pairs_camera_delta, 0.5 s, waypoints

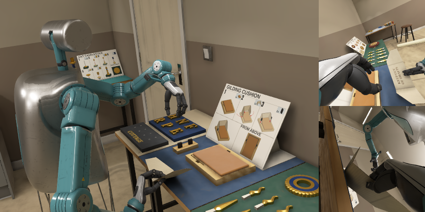R 10 284 1227, 89 -23 40, -34 -91 23, 0, tips 15 41 124, 21 52 126, 5 53 125. L 59 29 1318, -7 100 2, -68 -6 73, 44, tips 15 -18 124, 21 -76 125, 4 -77 125. Base. Camera 1519, -11 -94 -32

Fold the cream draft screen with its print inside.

R: position x=+2 y=+17 z=+7 rotation rx=+47.6 ry=-12.4 rz=+20.1 grip=+1 thumb thumb_x=+2 thumb_y=+14 thumb_z=-5 index index_x=-1 index_y=-11 index_z=-5 middle middle_x=-1 middle_y=-4 middle_z=-3 | L: position x=+0 y=+0 z=+0 grip=+1 thumb thumb_x=+0 thumb_y=+0 thumb_z=+0 index index_x=+0 index_y=+1 index_z=+0 middle middle_x=+0 middle_y=+0 middle_z=+0 | base forward=+0 left=-1 turn_left=+0.0
